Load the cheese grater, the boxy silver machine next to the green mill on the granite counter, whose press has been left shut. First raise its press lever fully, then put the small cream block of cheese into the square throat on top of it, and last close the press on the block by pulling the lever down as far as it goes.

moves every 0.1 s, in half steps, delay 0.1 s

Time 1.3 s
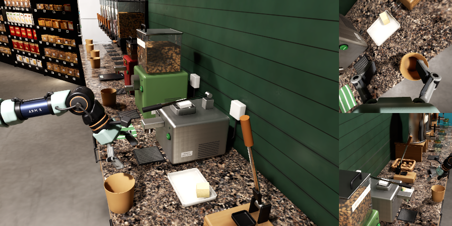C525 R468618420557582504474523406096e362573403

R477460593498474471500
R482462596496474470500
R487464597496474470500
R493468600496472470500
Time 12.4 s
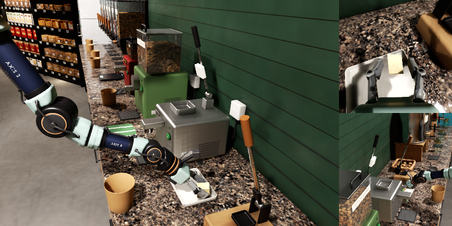C525 R532654422577564501502500400062e420582412

hold
R498502501
hold
hold
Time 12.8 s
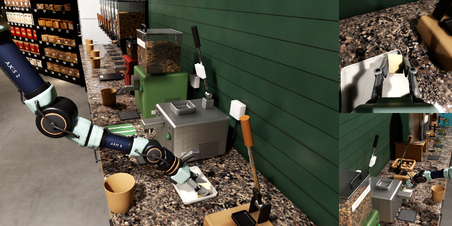C525 R533654422577564502503499400035e420582412

hold
R498504501501500502495
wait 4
R498476501
R498450501
R500442500
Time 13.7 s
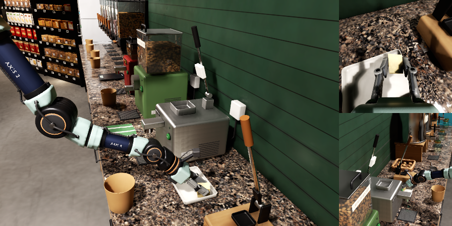C525 R532652422577564502503500400035e419583411

R500448500
R500468500
hold
hold
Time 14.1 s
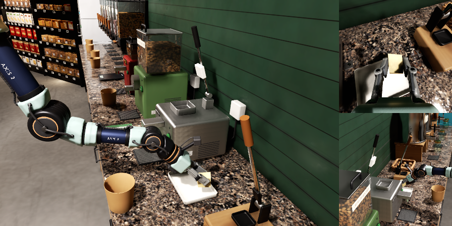C525 R532642422576565502503500400035e415585411

hold
R499474511
R497444522
R496422534
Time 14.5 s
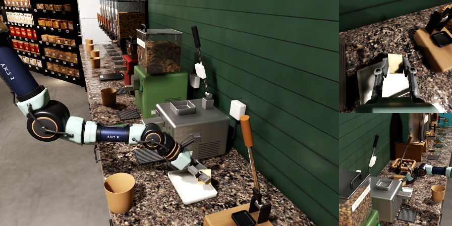C525 R532638424577564502503500400035e414585411

R495410539
R496402544
R495402545
R495404548
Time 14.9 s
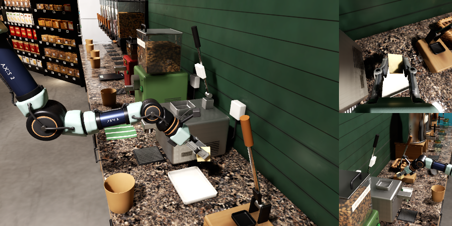C525 R531619432577564502503500400035e412586413

R494406553
R490414564
R486422572
R483434585500494500500
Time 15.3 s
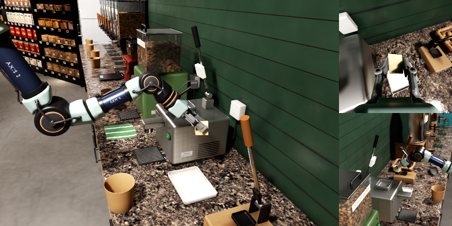C525 R529600444577564502503500400035e415584417

R481448592500488500500
R476464601500482500500
R475478604500478500500
R472492606501476502500
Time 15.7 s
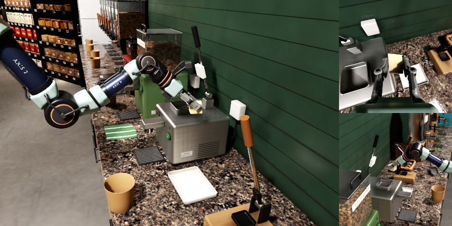C525 R524590464576564509512499401035e418582424

R474502605503476500500
R475512597502478499500
R476514585500482500500
R481512569500486500500
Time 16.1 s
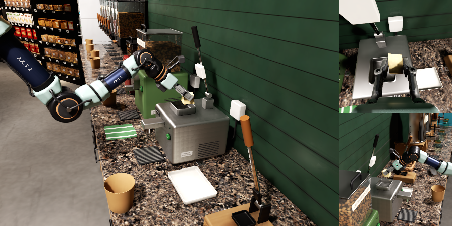C525 R518591486574564521528499404035e418580431

R485510552500488500500
R491506527
hold
R500500500
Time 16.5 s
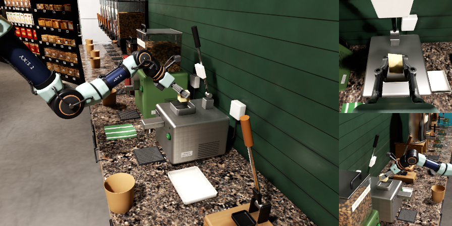C525 R516592495572564526534499406035e417579434

hold
R500504500
R500520500
R500538500
R500544500
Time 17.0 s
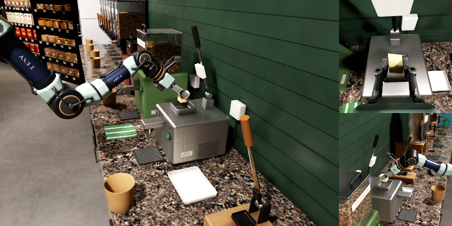C525 R516594495572564526534499406035e417579434

R500540500
R500532500
R500524500
R500512500
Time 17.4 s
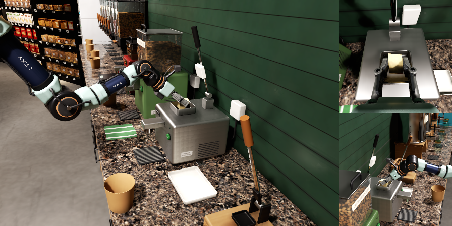C525 R516602495572564526534499406035e416580433

hold
hold
R500500500501500502510
hold
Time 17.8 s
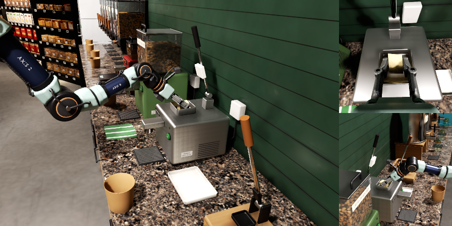C525 R516604495572564526534499406035e415580433

hold
hold
R499488498
R496468498
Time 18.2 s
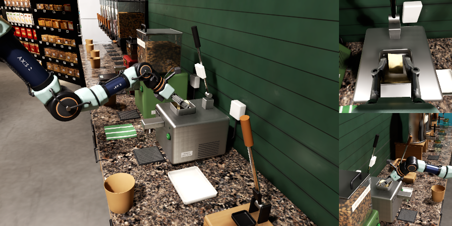C525 R516604495572565526534500406045e416580433

R493444498
R490420497500502500500
R486406496501504502500
R486400496501506504500
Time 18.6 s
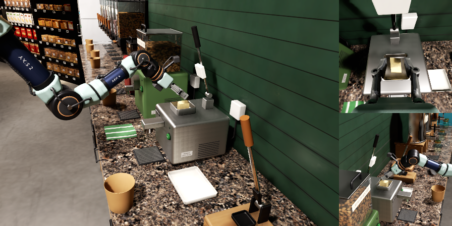C525 R514590494572564526533500406045e416580433

R488398497501508504500
R491396502501510504500
R495396504502510506500
R499396506502510506500
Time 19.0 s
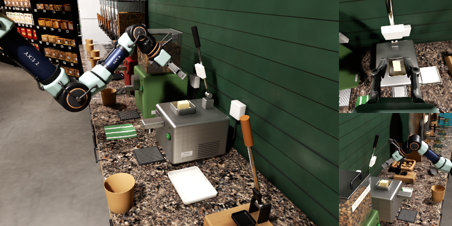C525 R511571494572566523528502404045e421575439

R506396508501510507500
R513398513501510507500
R526408513501510504500
R541426513501508504500
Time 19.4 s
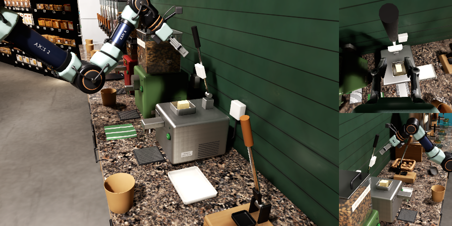C525 R513549495570569519521505402045e431563449

R550444511501508504500
R546464510502506503500
R533480507501504502500
R514494502
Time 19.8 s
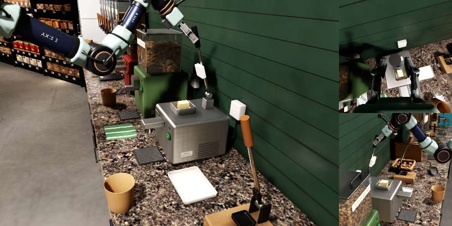C525 R523536498569571515515506401045e441550454

R503500500
hold
R500500500502500499470
hold
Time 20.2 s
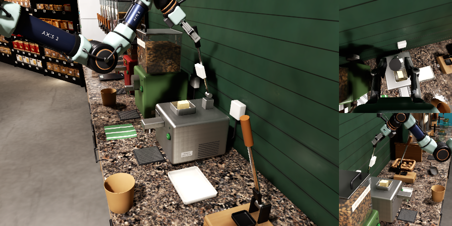C525 R524535498569571515515506401045e442548455

hold
hold
hold
hold
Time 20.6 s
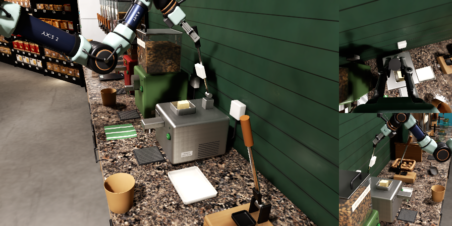C525 R524536498569571515515507401022e442548455

hold
R500500500500500500490
hold
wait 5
R477510493502498496500
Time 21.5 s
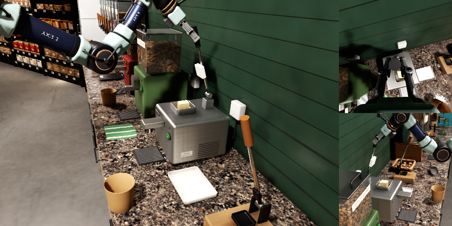C525 R524536498569571515515507401021e442548455

R451522483505498491500
R429538475508498488500
R422548473510498487500
R421560471510496487500
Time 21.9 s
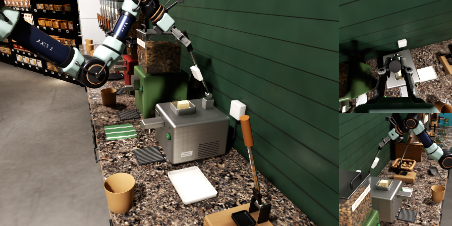C525 R513541494574564519517510402022e434559451

R424568471510496490500
R429574475508496491500
R436580477508496491500
R443586479507494492500
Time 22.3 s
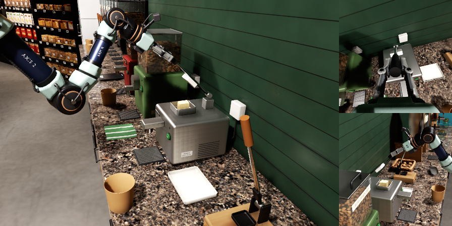C525 R497555488580555526521516403022e416578439

R448592483507492492500
R455598485507492492500
R464600487505494493500
R473596491505494493500
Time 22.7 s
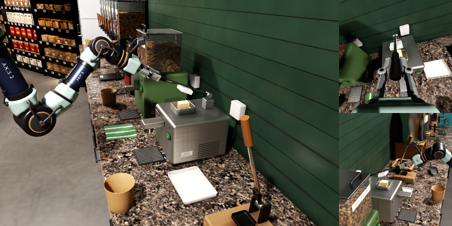C525 R486574484581548533527520406022e398588421

R482586494505494493500
R489574499503494495500
R494562499502496496500
R497548500500496497500
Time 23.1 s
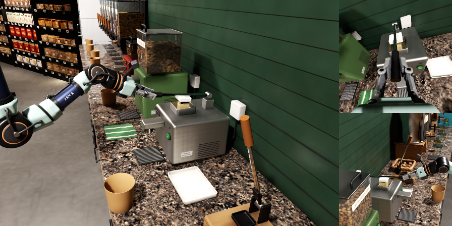C525 R483591482582543538532521408022e386591409

R498532501
R500516503500498500500
R500512503
hold
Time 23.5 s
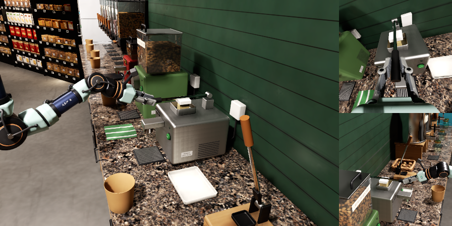C525 R482596482583540539533521408021e383591406

hold
R500510503498498504520
hold
hold
R503498500500500500500
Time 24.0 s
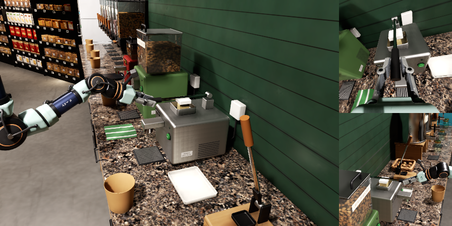C525 R482598483582542539534521408029e383591406

hold
hold
R488494494498500501540
R464484487498500504540
